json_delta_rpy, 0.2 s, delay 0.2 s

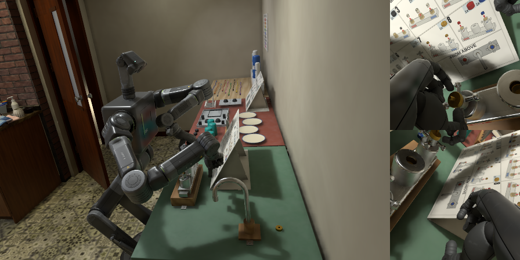R 420 -203 125, 0 0 -100, -2 100 0, 23, tips 16 21 107, 16 73 108, 6 44 74, -10 40 66, -21 39 60. L 290 -36 133, 0 -1 -100, -96 -29 0, 18, tips 17 -24 107, 17 -70 108, 7 -44 65, -10 -42 57, -22 -41 52. Base. Camera 609 -1231 747, -21 91 -36, 98 19 -11

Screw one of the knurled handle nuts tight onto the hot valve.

{"right": {"position": {"x": 0.4, "y": 0.3, "z": -0.1}}, "left": {"position": {"x": -1.4, "y": -0.8, "z": 0.5}, "rotation": {"roll": -0.2, "pitch": 0.1, "yaw": 23.3}, "middle": {"middle_x": 0.0, "middle_y": -0.1, "middle_z": 1.9}, "little": {"little_x": -0.9, "little_y": -0.9, "little_z": 0.5}}}
